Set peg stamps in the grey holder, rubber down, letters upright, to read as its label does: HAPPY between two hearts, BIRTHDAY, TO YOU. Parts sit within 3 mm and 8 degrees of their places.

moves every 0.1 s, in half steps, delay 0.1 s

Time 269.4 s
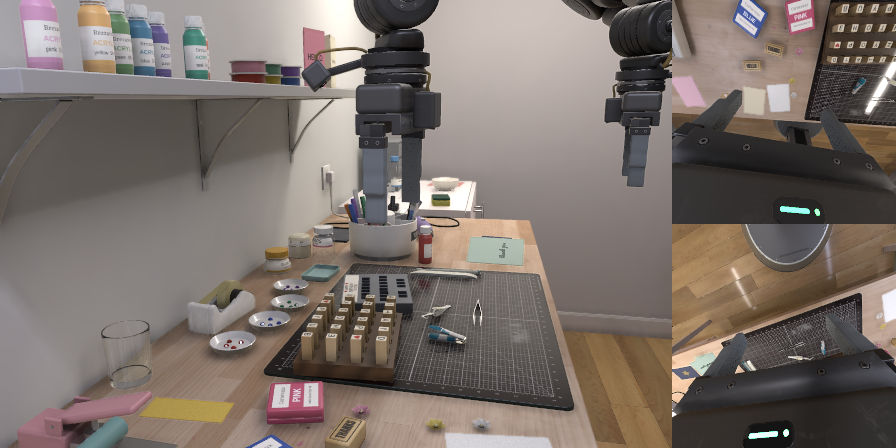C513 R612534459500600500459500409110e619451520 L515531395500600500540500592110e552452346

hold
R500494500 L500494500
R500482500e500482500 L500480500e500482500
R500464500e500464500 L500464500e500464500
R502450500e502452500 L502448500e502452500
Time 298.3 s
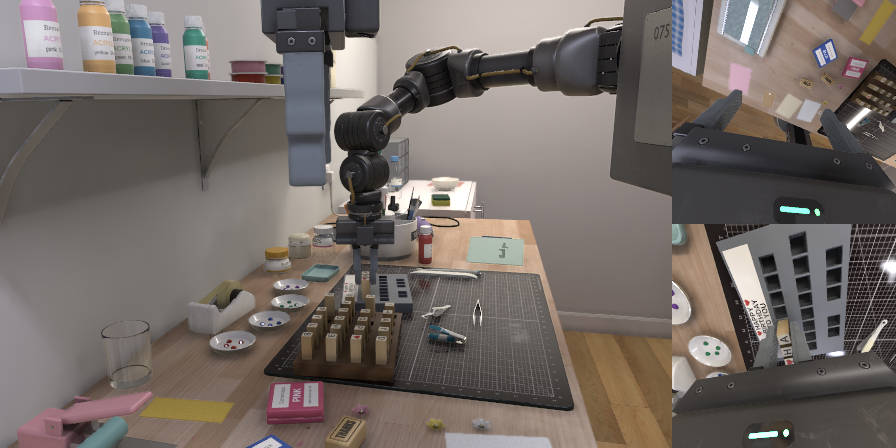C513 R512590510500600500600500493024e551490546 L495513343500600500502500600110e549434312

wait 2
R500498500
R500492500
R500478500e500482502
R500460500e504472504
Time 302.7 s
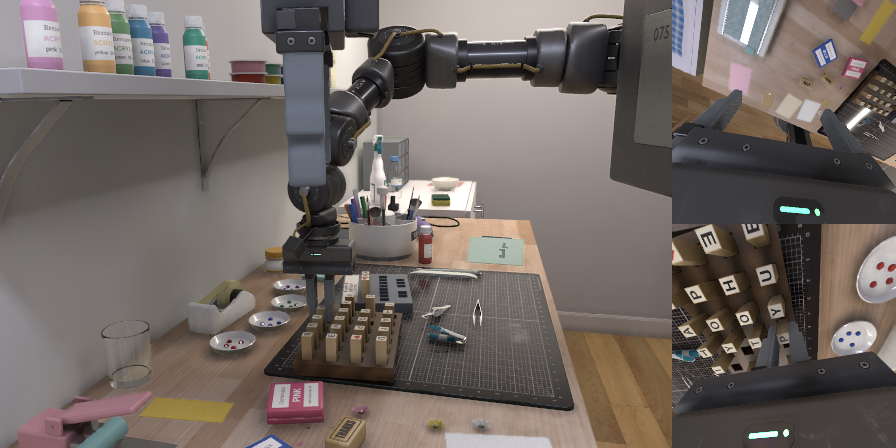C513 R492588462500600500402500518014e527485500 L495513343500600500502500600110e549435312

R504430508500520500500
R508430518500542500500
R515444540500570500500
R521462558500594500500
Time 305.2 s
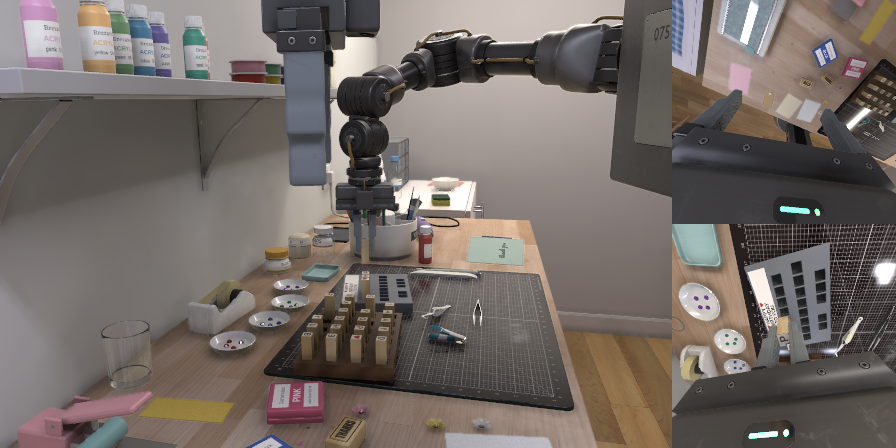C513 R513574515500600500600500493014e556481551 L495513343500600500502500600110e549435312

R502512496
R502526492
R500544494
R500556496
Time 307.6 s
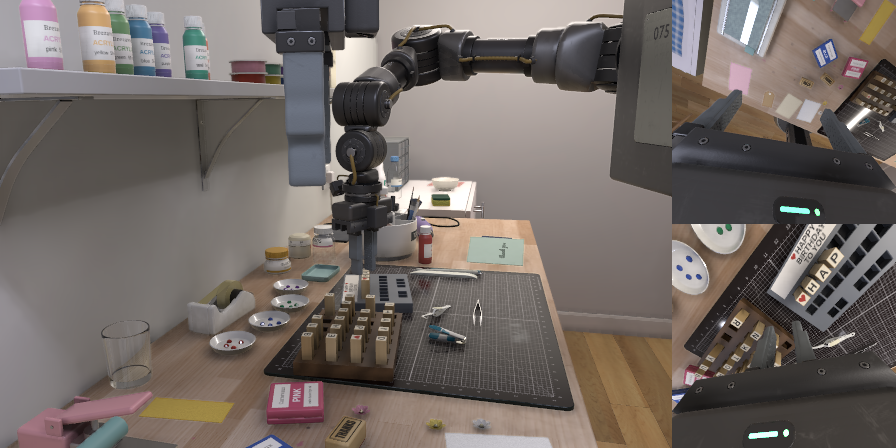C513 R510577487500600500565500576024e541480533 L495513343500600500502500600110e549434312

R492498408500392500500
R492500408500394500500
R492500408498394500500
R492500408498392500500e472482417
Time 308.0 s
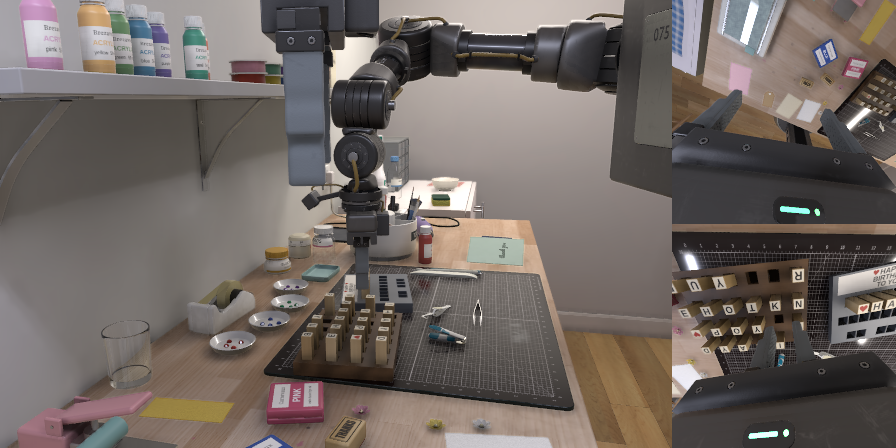C513 R509577468500600501494499600024e533478517 L495513343500600500502500600110e549435312

R492500412498392500500
R494500414500392502500
R494504422500392502500
R495510436500396500500
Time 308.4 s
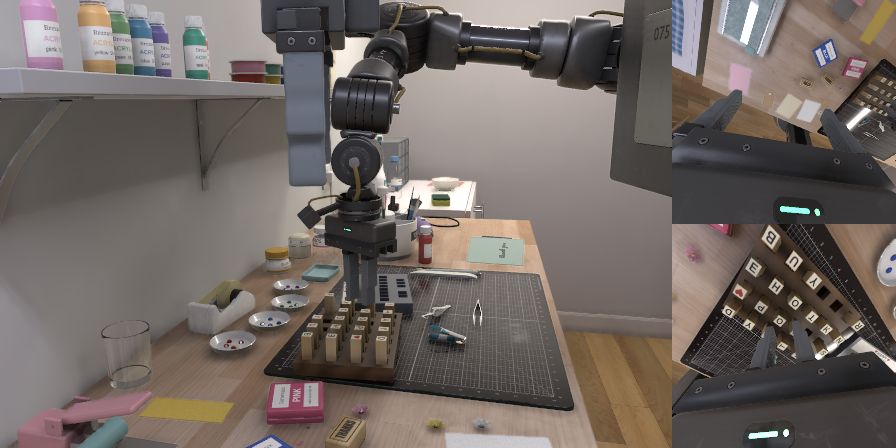C513 R507577450500600501427500568024e527475500 L495513343500600500502500600110e549434312

R497516458498414500500
R498518478498438500500
R500514492498466500500
R500508498500488500500
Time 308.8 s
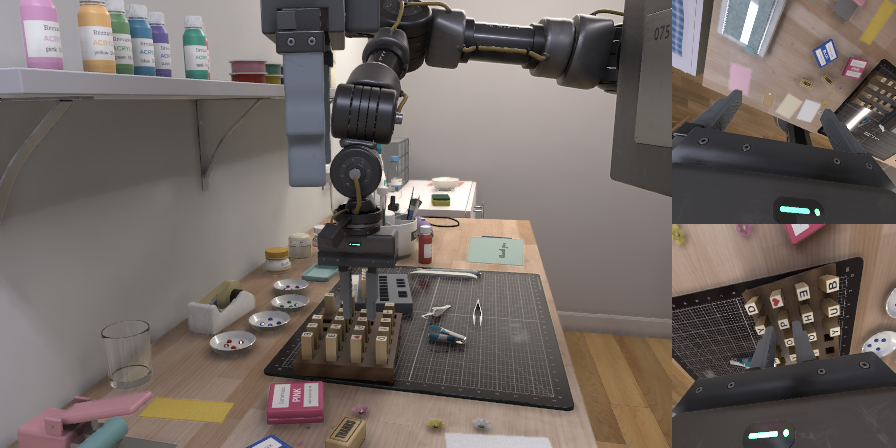C513 R506581442500600500402500520024e526475489 L495513343500600500502500600110e549435312

hold
hold
hold
R500516500
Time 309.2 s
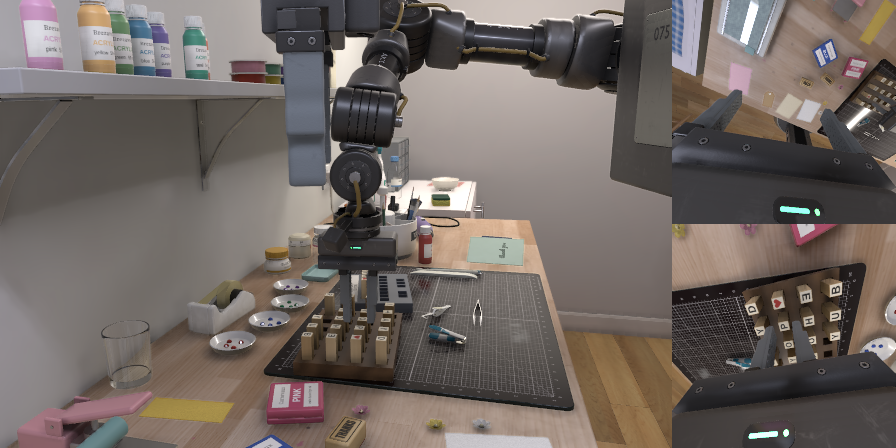C513 R506581442500600500402500518024e526475488 L495513343500600500502500600110e549434312

R500534500e498518492
R500542500
R500536500
R500522500
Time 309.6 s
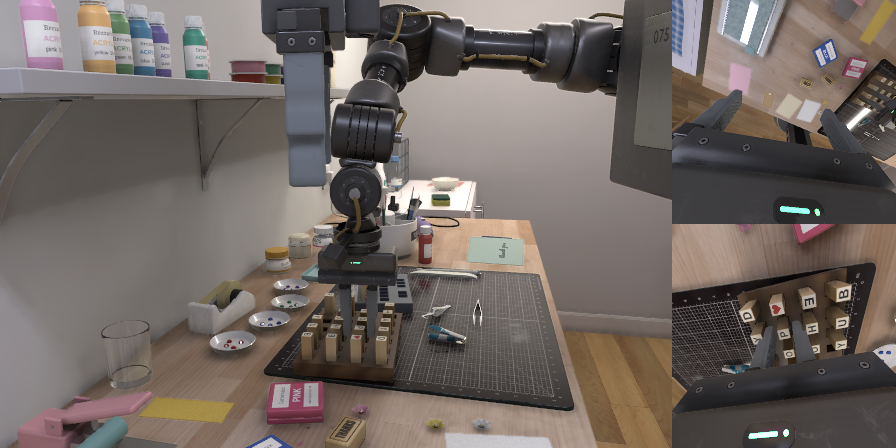C513 R506588442500600500402500518024e525479486 L495513343500600500502500600110e549435313

R500512500500500500486
hold
R502500500
hold
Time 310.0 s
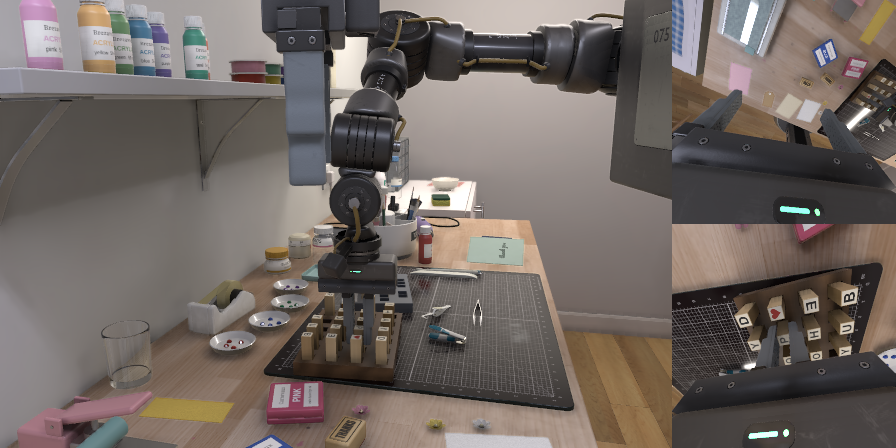C513 R506590442500600500402500518014e525481486 L495513343500600500502500600110e549435313

hold
R500492500500500500496
R500480502500500500505
R500454502
R500430506500504500500
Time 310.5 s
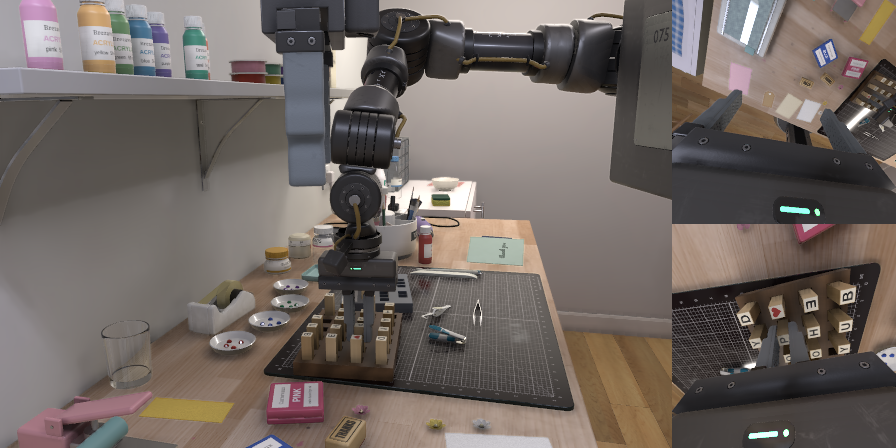C513 R506588442500600500402500518014e525480486 L495513343500600500502500600110e549435313

R503418524500520500500
R505426548500540500500
R506452576500570500500
R508480596500594500500
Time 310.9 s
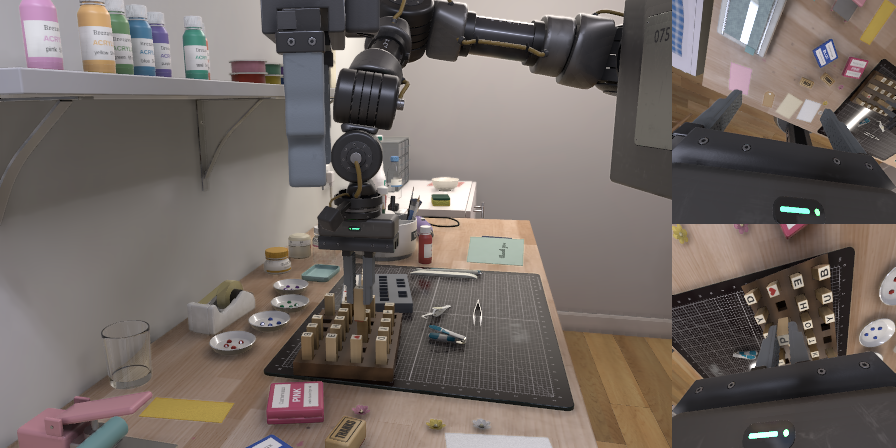C513 R507573446500600500405500531014e527470494 L495513343500600500502500600110e549435313

R510496604500606498500e522508596
R510500604500608498500e528508595
R508500604500608500500e534510593
R508502602502608500500e538514591
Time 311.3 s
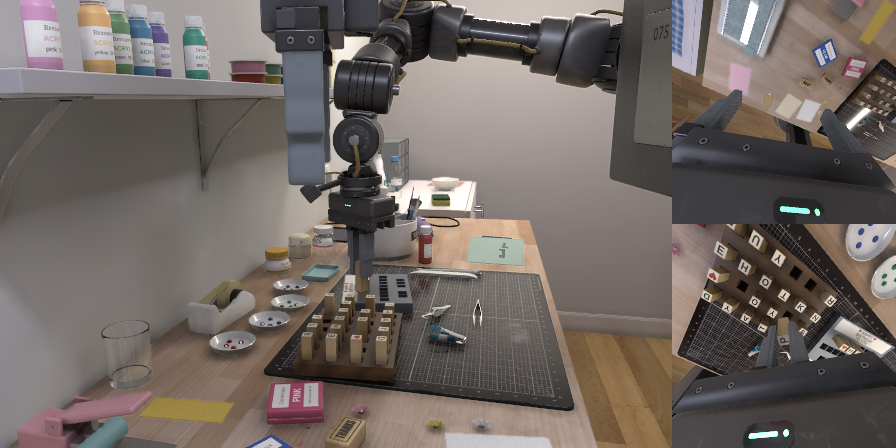C513 R508571467500600500448500585014e532470514 L495513343500600500502500600110e549434312

R508498602502608500500e542512585
R508500602500608498500e546514583
R508500604500608500500e550512579
R508500604500608500500e552512573
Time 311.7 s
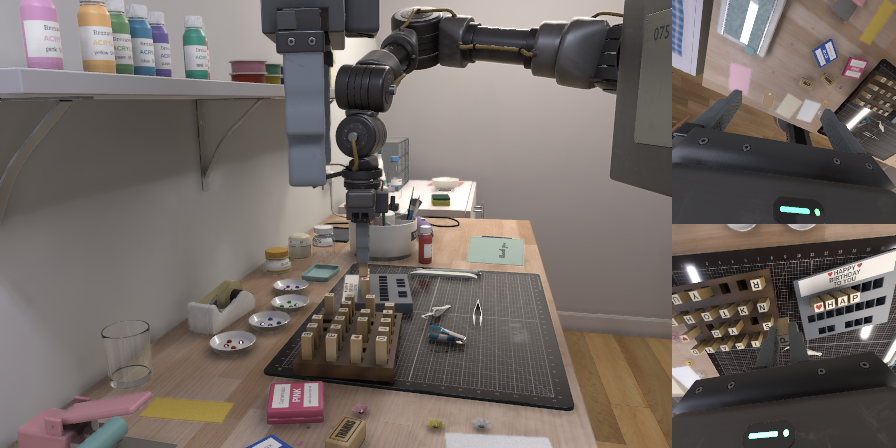C513 R510571487500600500521500598014e541473532 L495513343500600500502500600110e549434312

R510500602502608500500e553512569
R508500598500608498500e549512557
R508502586500608500500
R506506572502604500500
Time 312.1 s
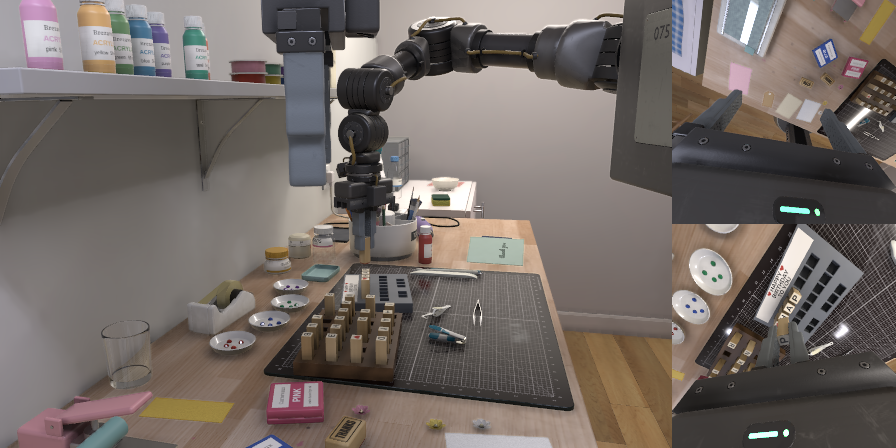C513 R512571508500600500583500556014e552475546 L495513343500600500502500600110e549434312

R505512550502584500500
R503516532500560500500
R500512514500532500500
R500508504500512500500
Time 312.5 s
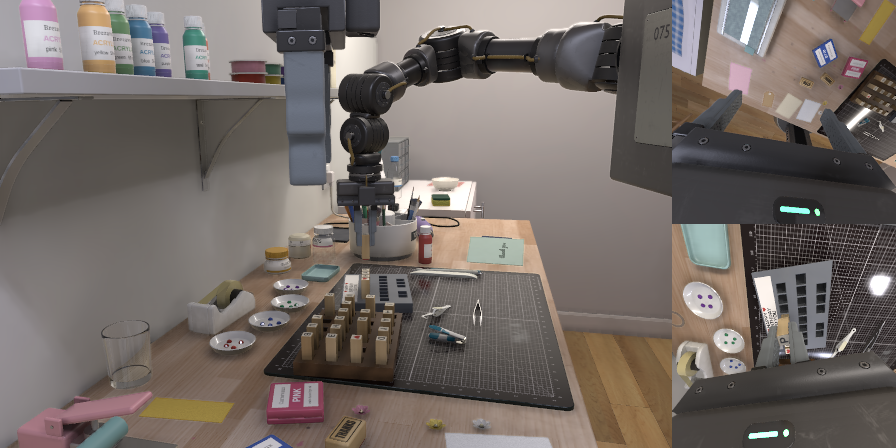C513 R513573520500600500600500499014e558479552 L495513343500600500502500600110e549434312

hold
hold
hold
R500512496
R500526494
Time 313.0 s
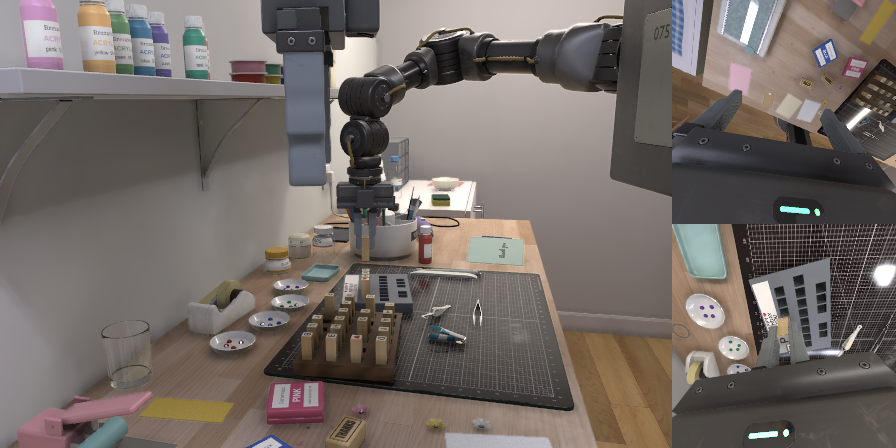C513 R513574520500600500600500493014e558480553 L495513343500600500502500600110e549434312

R500544496
R500554498
R502554500e490522492
R500546500e490518494
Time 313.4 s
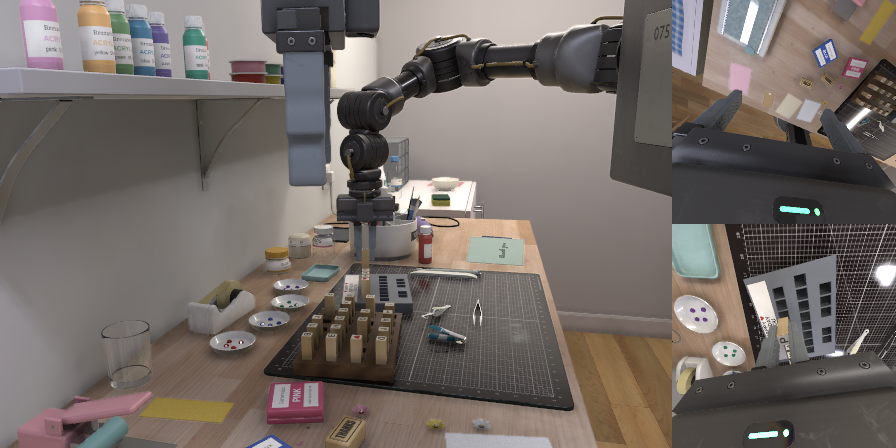C513 R513582519500600500600500493014e556484551 L495513343500600500502500600110e549434312

R500532498
R500522498500500500510
hold
hold
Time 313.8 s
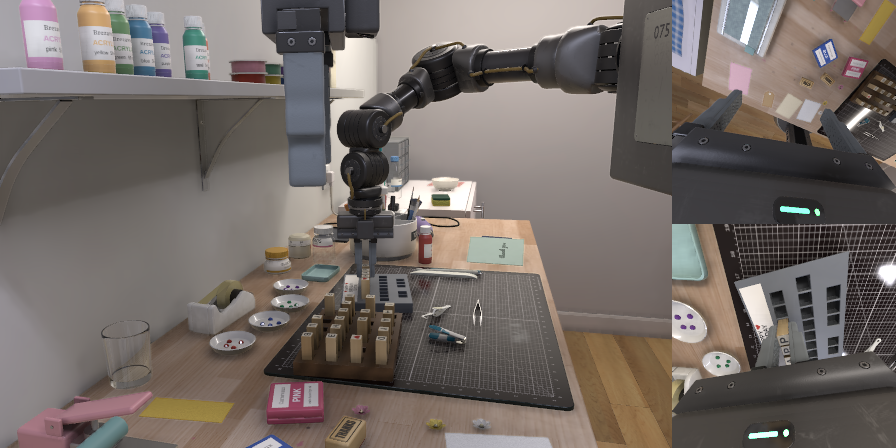C513 R513589519500600500600500494014e554487550 L495513343500600500502500600110e549434312

hold
hold
R500494500
R500484500
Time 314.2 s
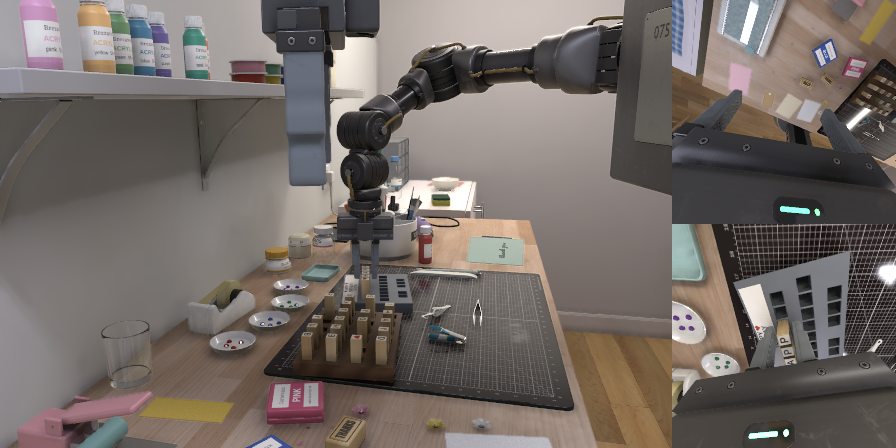C513 R513590519500600500600500494024e554488550 L495513343500600500502500600110e549434312

R500464500
R500448496500498500500
R499446474500482500500
R499456450500458500500
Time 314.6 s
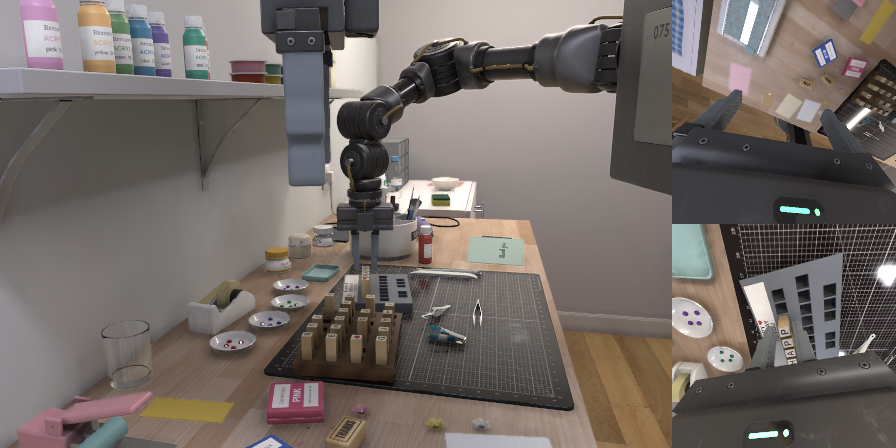C513 R513583519500600500600500494024e556484551 L495513343500600500502500600110e549434312

R497474432500428500500
R494488424500406500500e461480457
R494496420500394500500e455482447
R496500422500394500500e457484447
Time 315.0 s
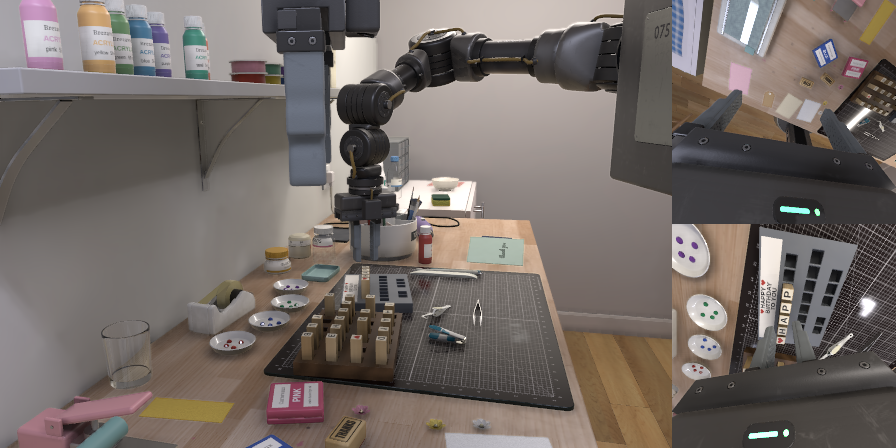C513 R512577507500600500592500538024e550480545 L495513343500600500502500600110e549434312

R496500422500392500500
R496500422500392500500
R496500420500392500500
R496500420500392500500e463484435
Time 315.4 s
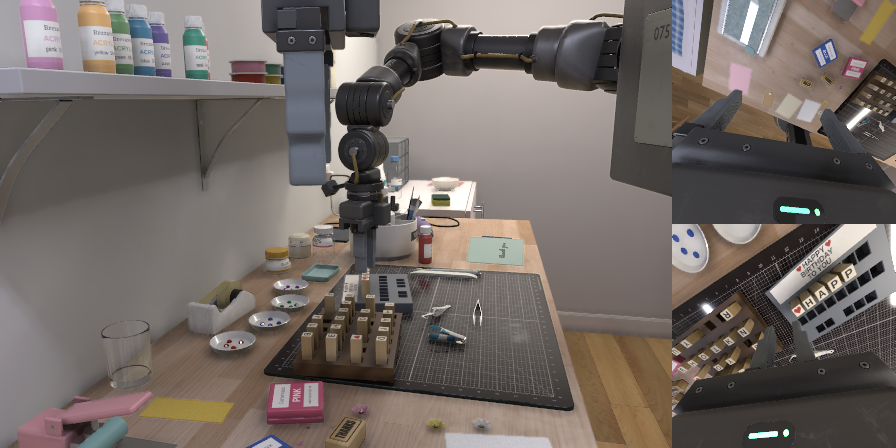C513 R511577491500600500540500592024e541477534 L495513343500600500502500600110e549434312

R496500420500392500500e465482433
R496498422500392500500e469482433
R496500422498392500500e470490429
R496502426498392500500e475490431
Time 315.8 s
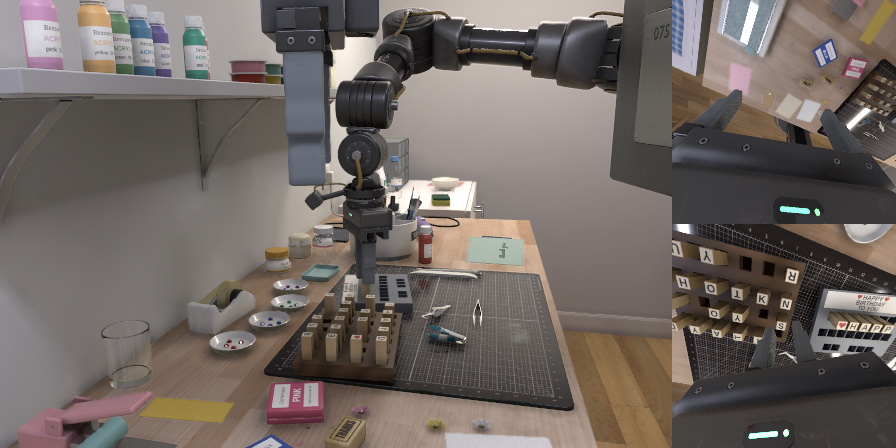C513 R510577475500600501466499594024e534474520 L495513343500600500502500600110e549434312

R497506434500392500500e479488436
R497510448500398500500e483492440
R497514466500416500500
R498518482498438500500e494512482
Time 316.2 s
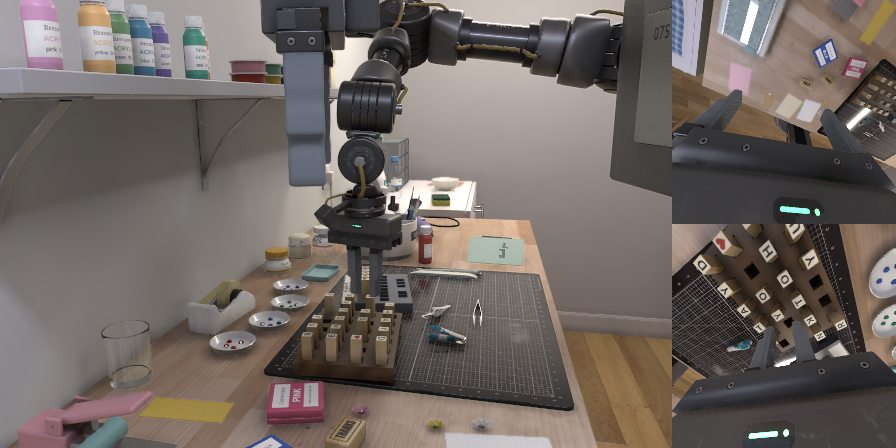C513 R510578461500600501411500545024e529472506 L495513343500600500502500600110e549434312

R500514494498466500500e498520504
R502508498e500518512
R500502500e500510508
Re500504504
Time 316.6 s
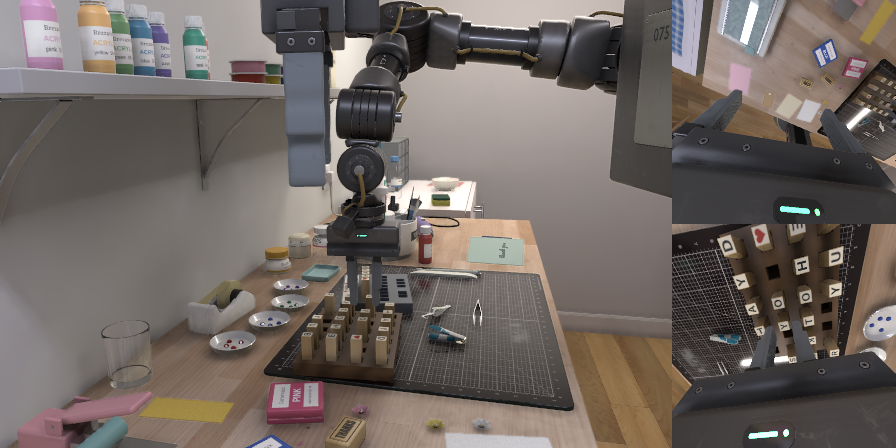C513 R509581459500600500402500518024e529475504 L495513343500600500502500600110e549435312

hold
hold
hold
R500516500
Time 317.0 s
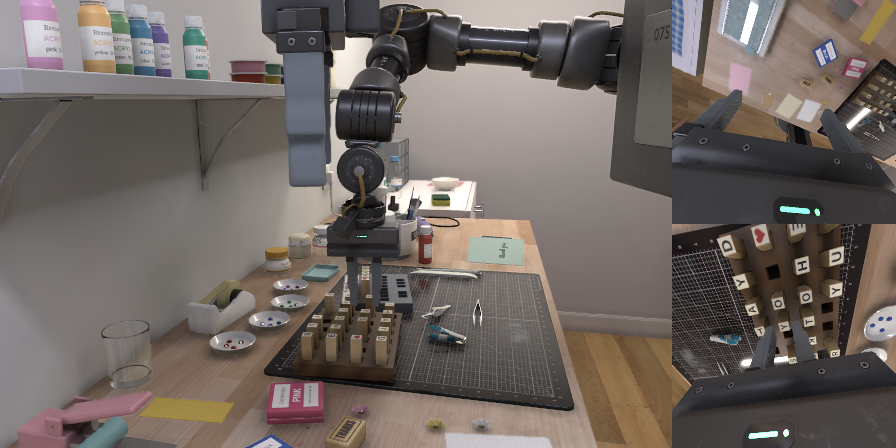C513 R509581459500600500402500518024e529475505 L495513343500600500502500600110e549435312

R500532500
R500540500
R500536500
R502524500
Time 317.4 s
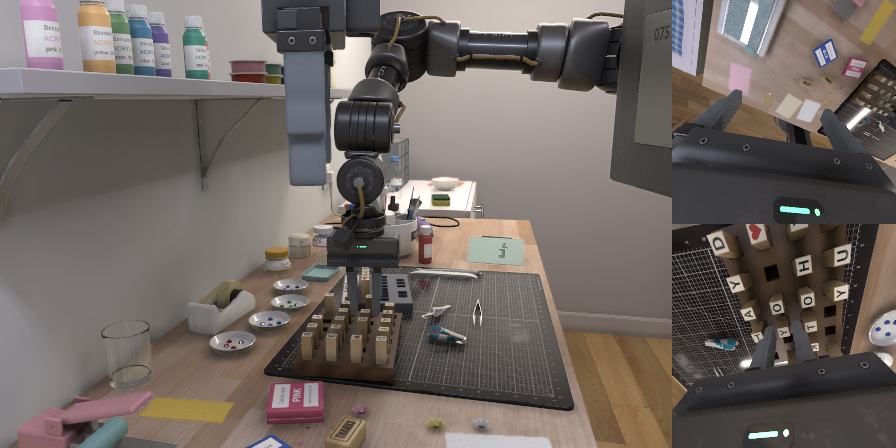C513 R509586459500600500402500518024e528479504 L495513343500600500502500600110e549435312

R502512500500500502486
R500502500
R500500500500500500500
hold
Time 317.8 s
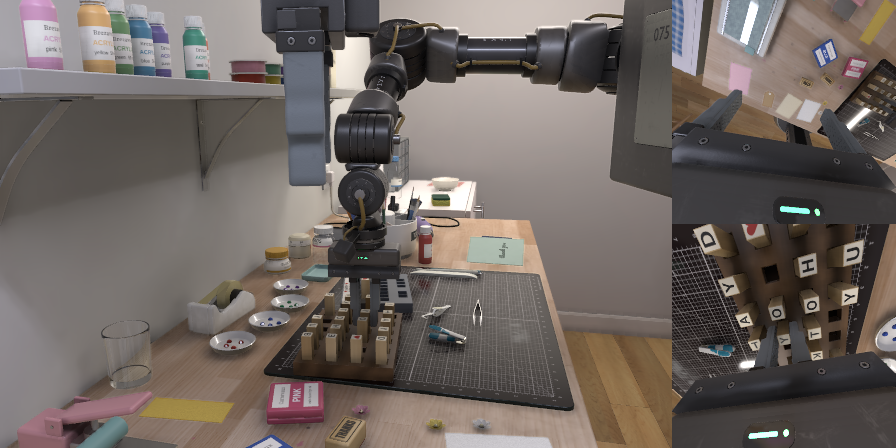C513 R509590459500600500402500518015e528482503 L495513343500600500502500600110e549435312

R500498500
R500492500500500500496
R500482500500500500505
R500460500
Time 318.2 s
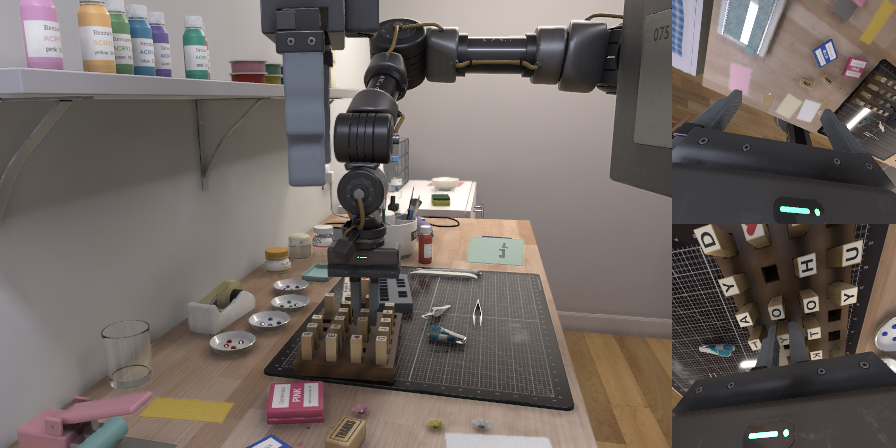C513 R509589459500600500402500518014e528482503 L495513343500600500502500600110e549435312

R502438504500504500500
R502426516500520500500
R503426532500542500500
R503446556500570500500
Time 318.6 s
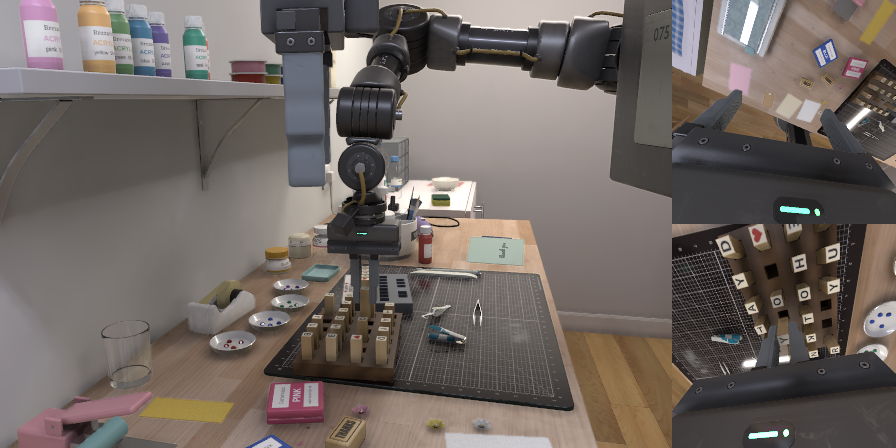C513 R509578460500600500403500523014e529474507 L495513343500600500502500600110e549435312

R504470576500592498500
R506490588500604498500e532500575
R504498590500608498500
R506500590502608500500
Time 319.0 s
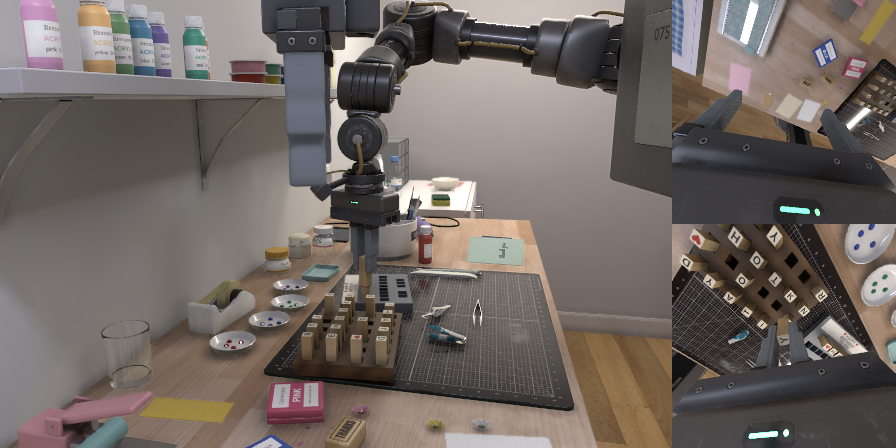C513 R510571474500600500433500574014e535471521 L495513343500600500502500600110e549435312

R506500588502608500500
R506498590500608500500
R504500592500608500500e545512565
R506500592500608500500e545508557
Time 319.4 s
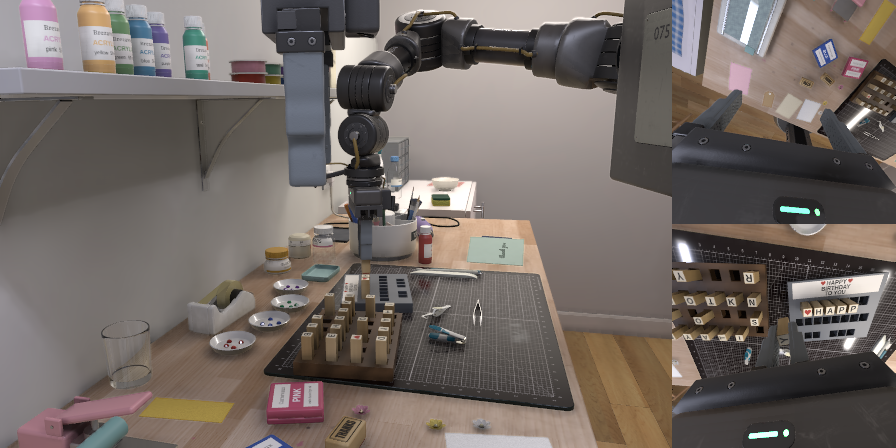C513 R511570492500600500502500600014e543473536 L495513343500600500502500600110e549434312

R506500588502606500500
R506500588500608500500
R504500584500608500500
R504504576500608500500
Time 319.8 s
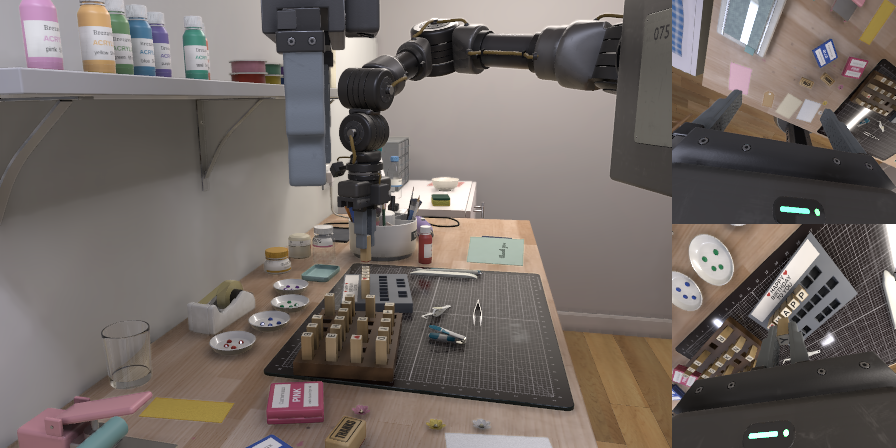C513 R512571510500600500571500570014e553476548 L495513343500600500502500600110e549434312

R503508564500604498500e531510529
R503512544500584498500
R501514526502560500500
R500512510502532500500
